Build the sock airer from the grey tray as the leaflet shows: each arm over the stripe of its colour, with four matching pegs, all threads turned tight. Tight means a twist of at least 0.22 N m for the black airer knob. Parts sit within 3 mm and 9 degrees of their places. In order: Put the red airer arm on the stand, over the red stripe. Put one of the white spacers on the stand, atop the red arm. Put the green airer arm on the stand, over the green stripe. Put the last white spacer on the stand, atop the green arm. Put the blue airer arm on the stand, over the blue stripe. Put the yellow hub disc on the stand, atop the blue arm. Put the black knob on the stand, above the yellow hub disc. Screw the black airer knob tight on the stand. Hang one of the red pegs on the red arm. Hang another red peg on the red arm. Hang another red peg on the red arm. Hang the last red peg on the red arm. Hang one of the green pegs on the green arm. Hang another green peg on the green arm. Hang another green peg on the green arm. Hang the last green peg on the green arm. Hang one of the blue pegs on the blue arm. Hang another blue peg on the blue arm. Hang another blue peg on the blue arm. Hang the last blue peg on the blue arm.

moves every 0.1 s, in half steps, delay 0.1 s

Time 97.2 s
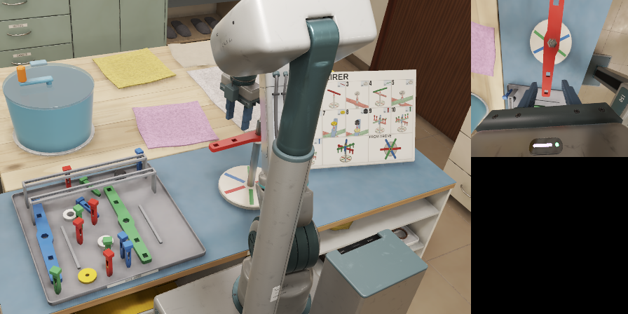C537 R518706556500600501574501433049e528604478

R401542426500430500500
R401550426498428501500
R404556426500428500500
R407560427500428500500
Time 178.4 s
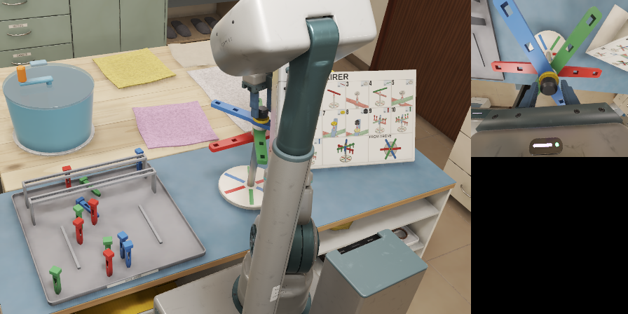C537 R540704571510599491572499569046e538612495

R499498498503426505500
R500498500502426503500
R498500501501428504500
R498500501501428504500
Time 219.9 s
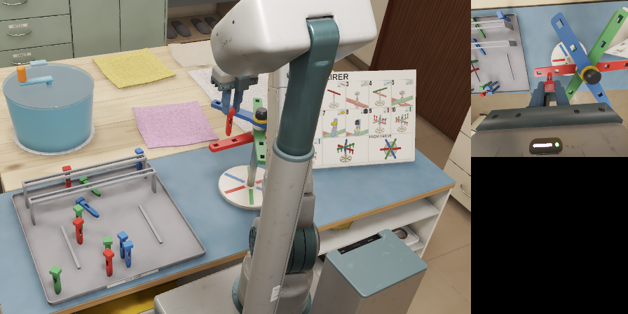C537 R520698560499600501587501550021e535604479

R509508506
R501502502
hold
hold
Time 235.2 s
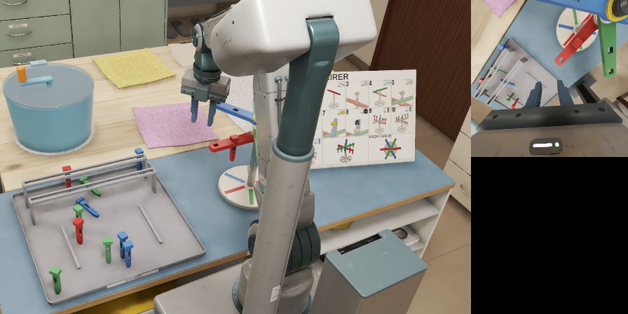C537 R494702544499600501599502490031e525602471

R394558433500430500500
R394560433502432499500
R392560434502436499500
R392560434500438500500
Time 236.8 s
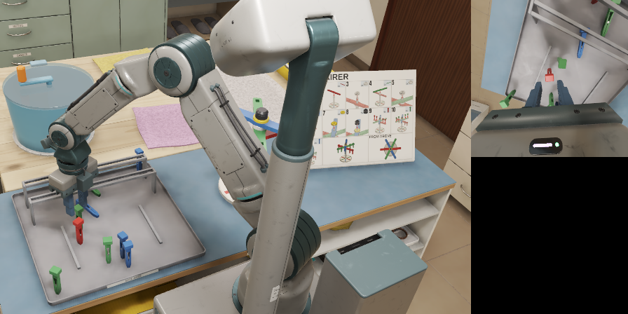C537 R428740504499600501555500584031e488621477

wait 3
R500516500
R500532500
R498544501
R498542501
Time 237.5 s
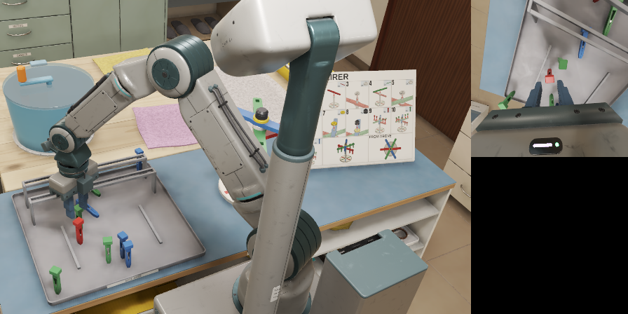C537 R428745504499600501555500584031e485624478

R500534500500502500500
R501524502
R501514502
hold
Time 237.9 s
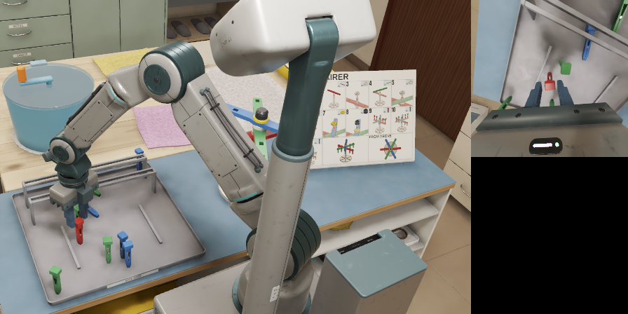C537 R428751504499600501555500583031e483627480

hold
hold
hold
R500500500500500500469
hold
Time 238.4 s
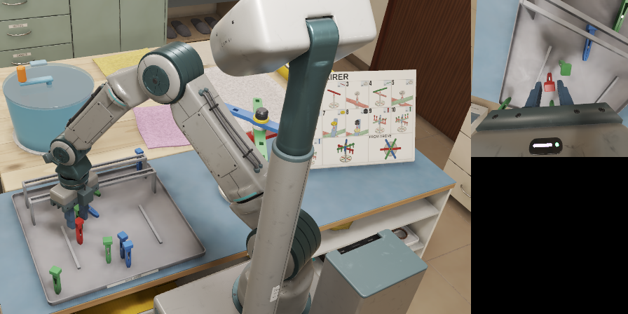C537 R428751504499600501555500583022e483627480

hold
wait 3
R508482505
R518464512500502500500e530476506
R535444525498504501500e548464507
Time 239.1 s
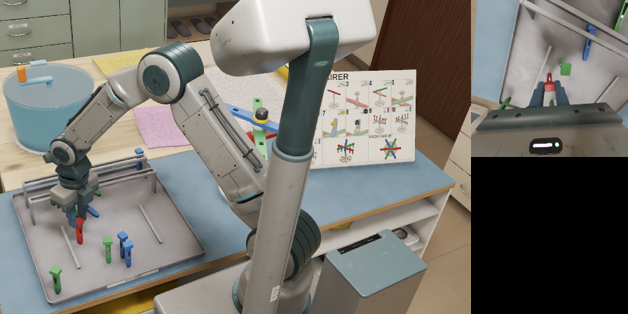C537 R428749504499600501555500583021e485625480

R552436535498506501500e559456502
R569428548500512500500e567452497
R584426555502516499500
R592426560501518497500
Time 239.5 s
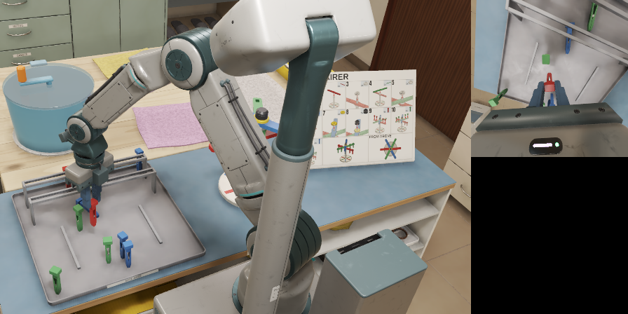C537 R440736512499600501561500579021e499615480

R594430560499518498500
R594430560500518500500
R597432561500518500500
R596432559499518498500
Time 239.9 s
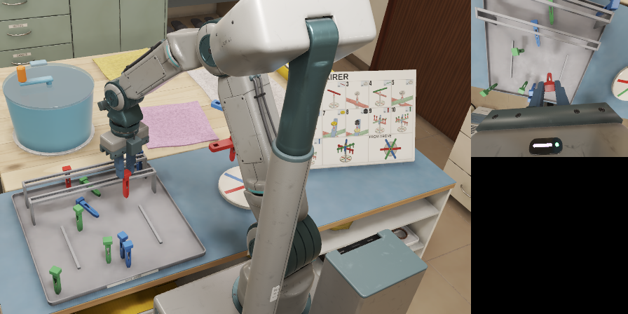C537 R460721525499600501571500571021e514607477

R597434561499520498500
R597438561500520500500
R599440560500518500500
R602446560500516500500
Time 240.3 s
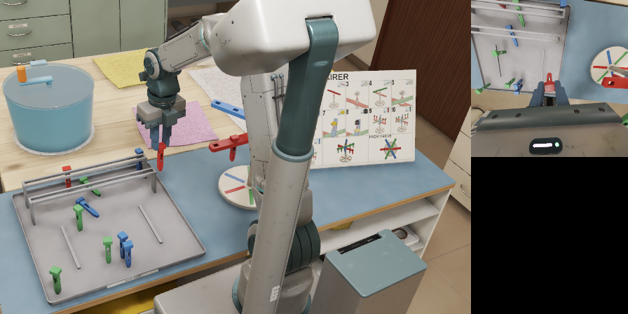C537 R480708537499600501580500560021e524603473

R603454559500516500500
R599468557500512500500
R591482551500510500500
R570494538
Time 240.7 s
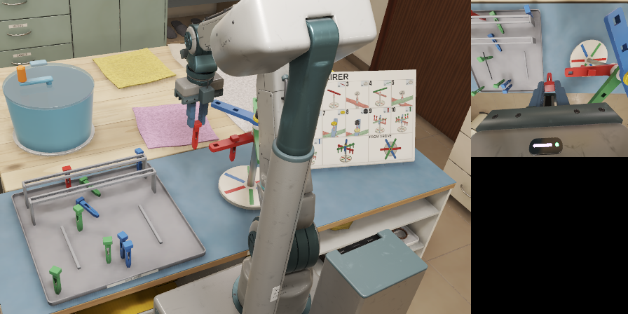C537 R501699549499600501585501552021e530602474

R551502527
R528504513
R510502505
hold
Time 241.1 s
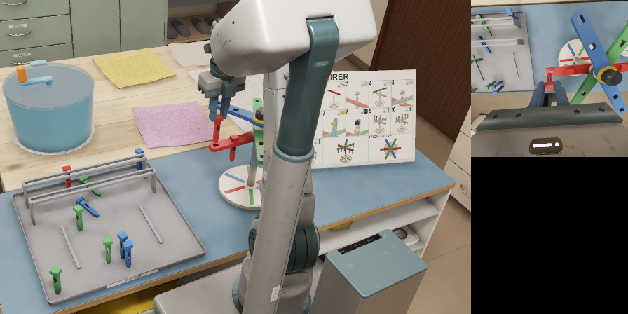C537 R510699554499600501586501551021e532603476

R500500500
hold
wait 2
R498508501501502497500
R499516503
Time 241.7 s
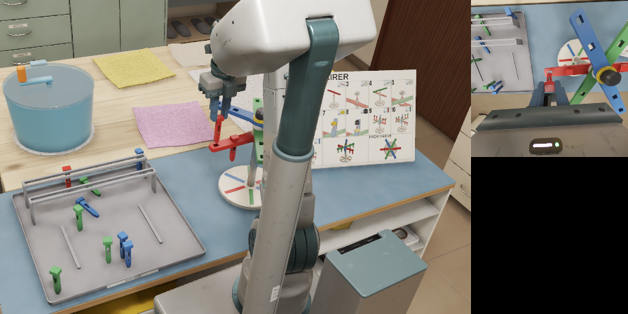C537 R510699554499600501586500551021e532603476

R499520503
R500518500
R502516499
R500520500
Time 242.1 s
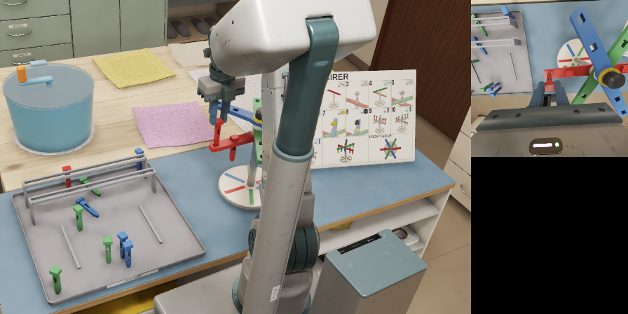C537 R510703554500600501586499550021e531603478

R500532500
R500544500
R498554501
R498558501
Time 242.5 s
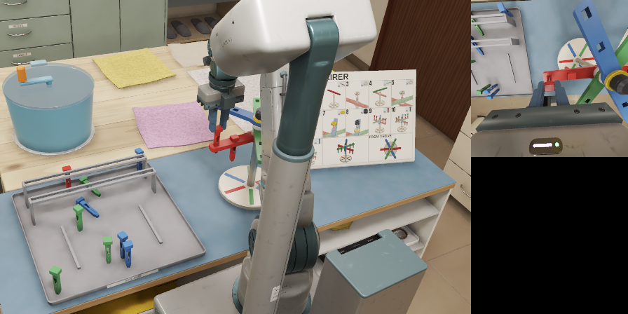C537 R510710554500600501586499550021e530605482

R500548500
R500532500
R500516500
hold
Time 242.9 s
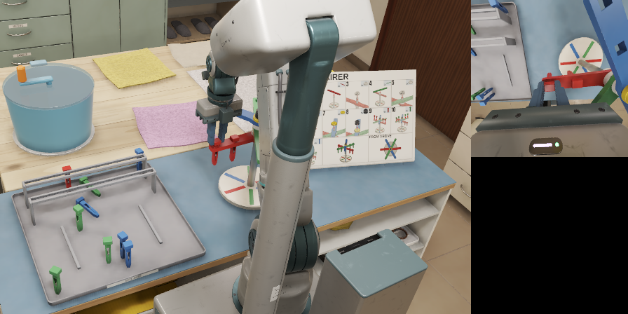C537 R510719554500600501586499550021e529607485

hold
R500502500500500500511
hold
hold
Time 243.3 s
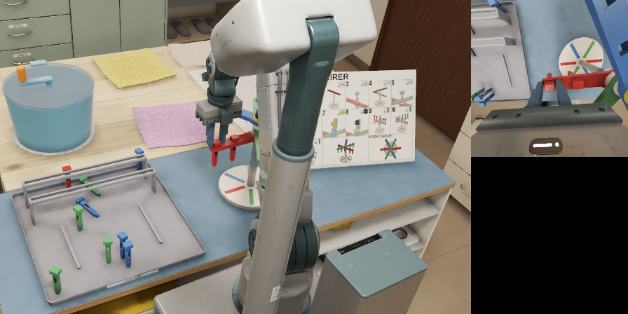C537 R510719554500600501586499550032e529607485

hold
hold
hold
R499482503
R498466504
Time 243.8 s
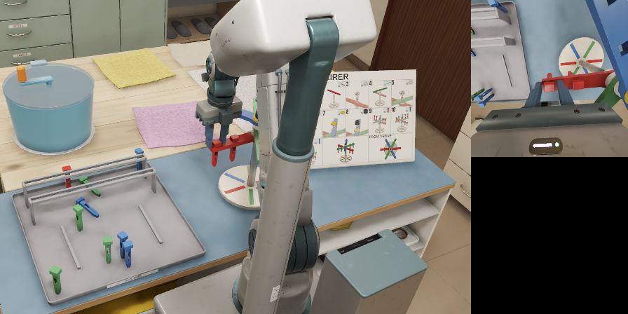C537 R510719554500600501586499550032e529607485

R496460505500498500500
R491468504
R472482504500498500500
R447496503
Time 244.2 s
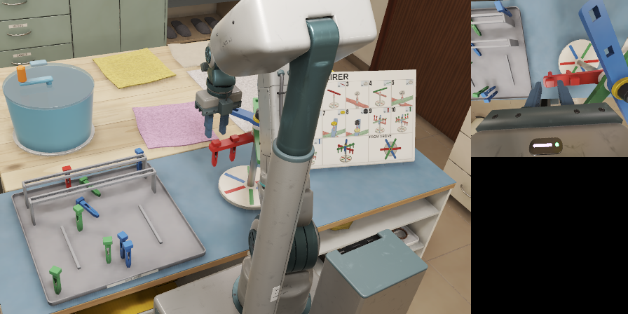C537 R508712555500600501586499551032e529606483

R418508503
R395516500
R377522499
R372526498501502502500
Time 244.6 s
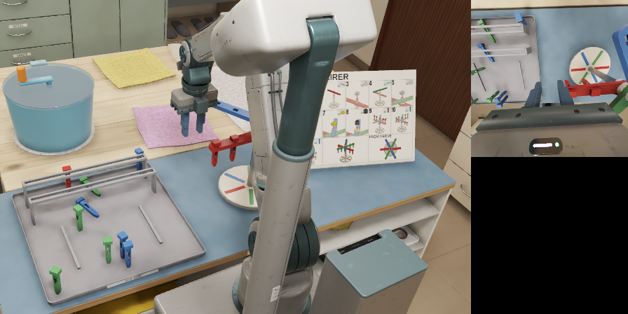C537 R490714556500600501586499551032e523609485

R369530497
R369532497501502502500
R369534497500504500500
R372534498
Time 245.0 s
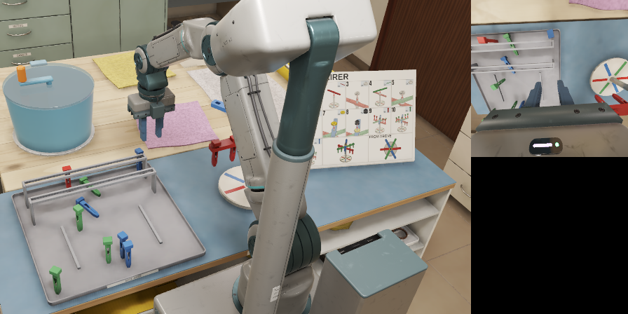C537 R460721555500600501587499550032e506619492

R372536498501504502500
R374538497
R375542498501504502500
R376544500
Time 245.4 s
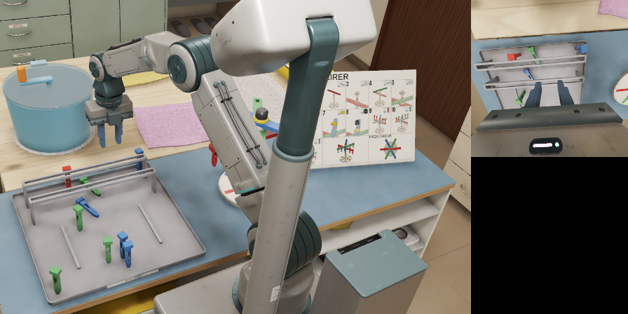C537 R434729555500600502588499548032e490633496

R386546501500502500500
R402544500500502500500
R426538500
R451528501501502502500
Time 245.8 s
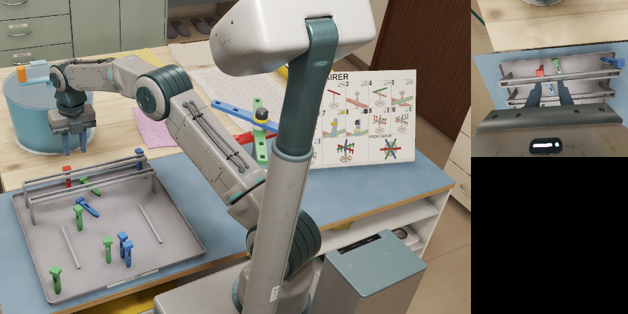C537 R413738554501600501589499546032e477653498

R475516502
R489506502
hold
hold
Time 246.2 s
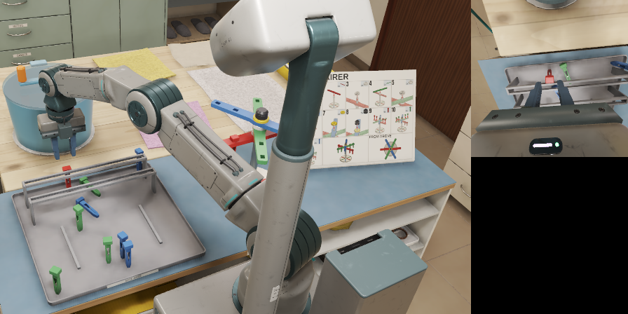C537 R409740555500600502589499546032e474658499

hold
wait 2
R500518500498502501500
R500534500
R501544502497504499500
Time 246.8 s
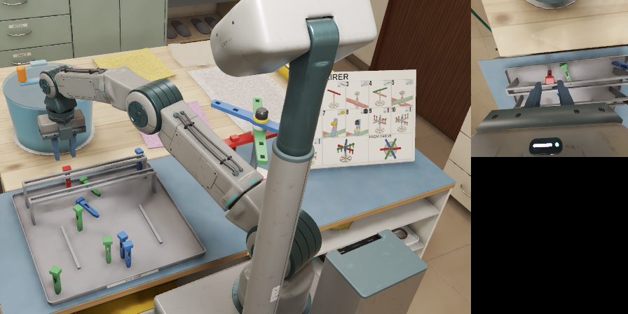C537 R409744555500600501589500545032e474659499

R501542502
R500536500
R500526500
R500514500
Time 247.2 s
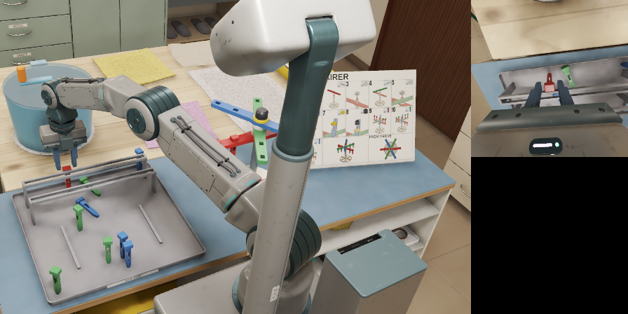C537 R409751555500600500590500544032e473663500

hold
hold
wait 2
R500500500500500500468
hold
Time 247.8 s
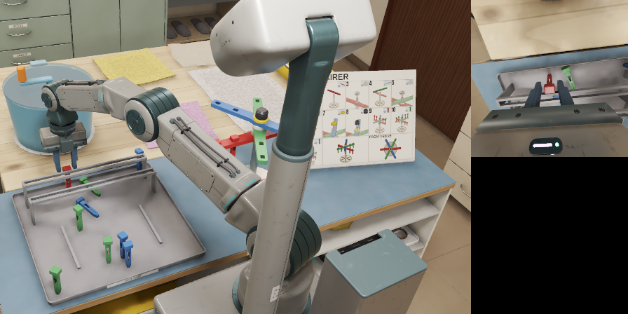C537 R409752555500600500590500544032e473664500

hold
hold
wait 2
R500484500
R500466500
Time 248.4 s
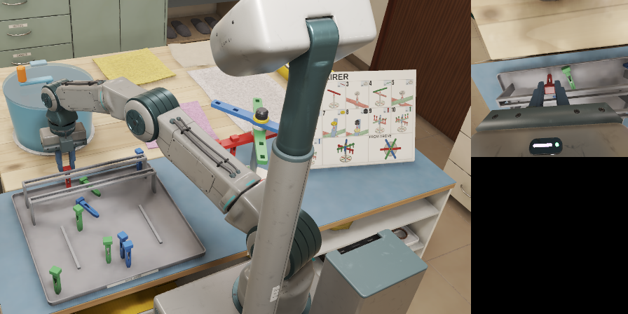C537 R409751555500600500590500544021e473664500

R500450500
R502446499
R502440499
R502436499
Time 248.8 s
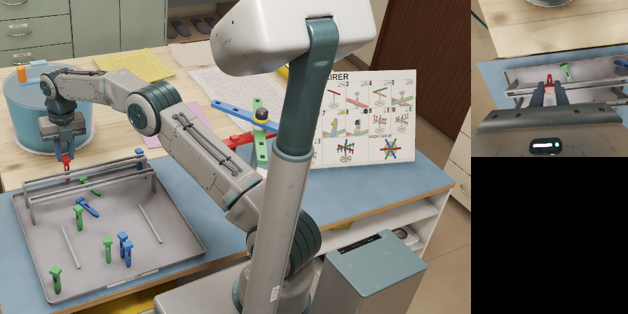C537 R409742555500600501590500544021e474660499

R503440501
R504452502
R510460505
R523458509
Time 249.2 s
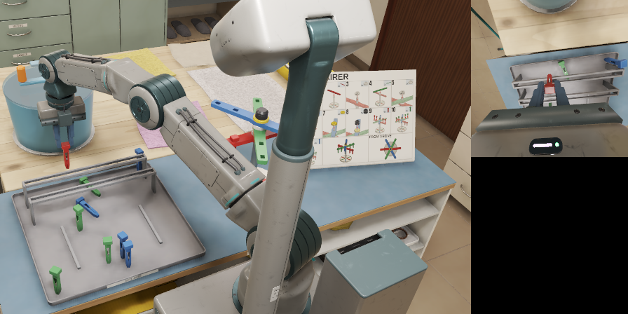C537 R410730555500600501590500544021e476655498

R547448517500502500500
R569436524
R592428531499504498500
R605430532
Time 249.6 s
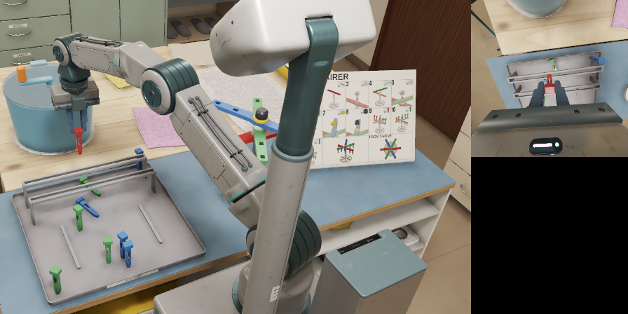C537 R423717560500600501591500542021e485641498

R616436532
R624442529500500500500
R627446527
R627450527
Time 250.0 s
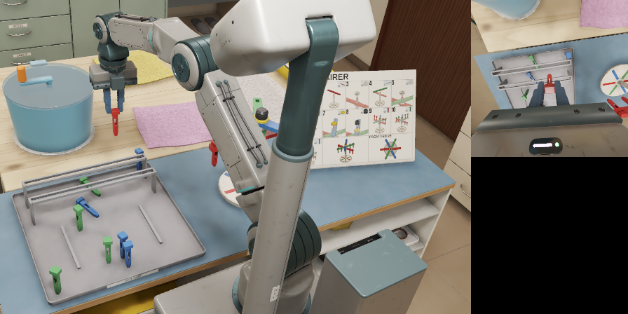C537 R448705566500600501591500542021e500626497

R627452527
R627454527
R629454526
R631456524
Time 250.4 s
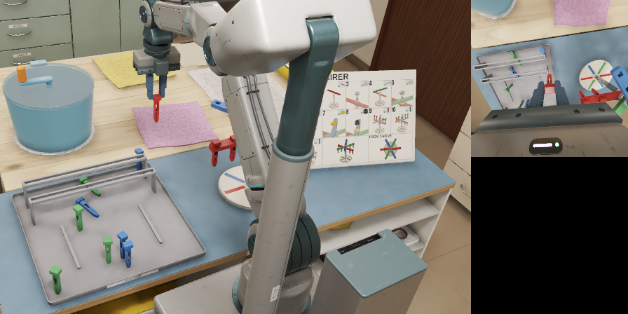C537 R475695572500600500591500542021e514617494

R631458524500500500500
R632462526500498500500
R632464526
R633470525500498500500
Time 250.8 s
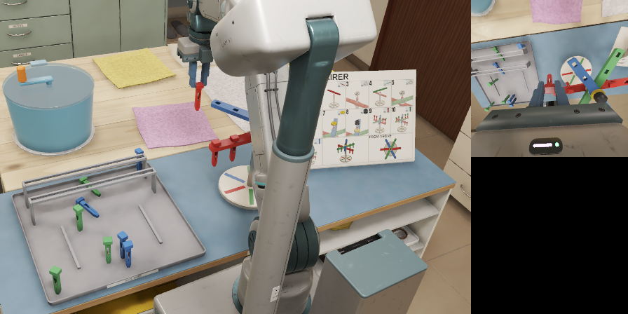C537 R502687577500600500590500543021e526613493

R635478527
R635486527500498500500
R636498528500496500500
R636508528
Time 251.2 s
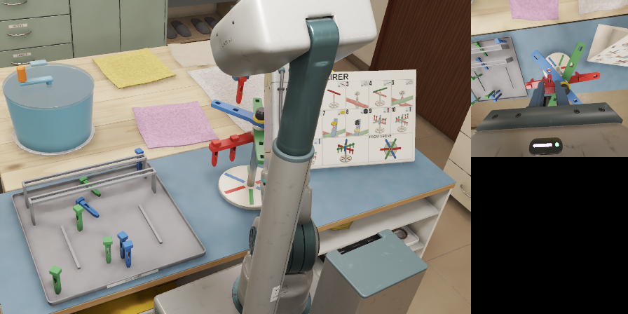C537 R526684581499600500590500544021e534612494

R635524527500496500500
R629538526502494499500
R615552523502492499500
R599556519502492499500
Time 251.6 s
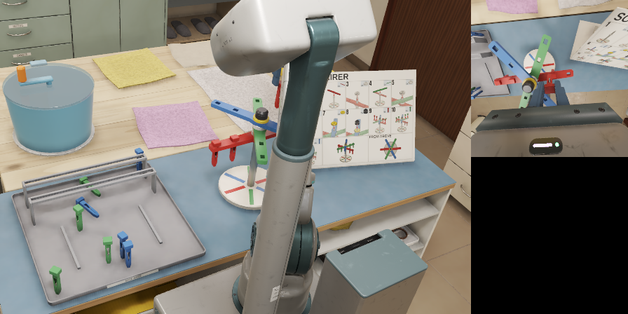C537 R556691587499600500588500548021e546617500

R572552515
R547540510500496500500
R522522505
R508508502
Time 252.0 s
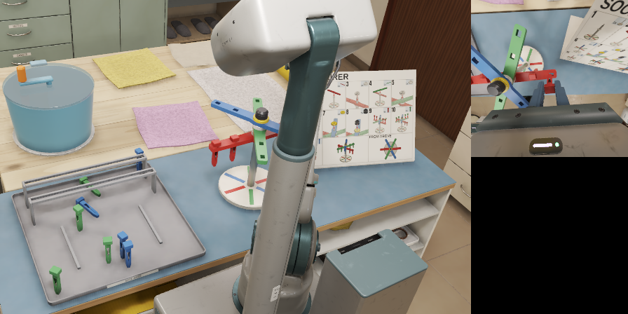C537 R568700589499600500586500551021e551621504

hold
R500500500
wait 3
R499508498501502497500
R499514498
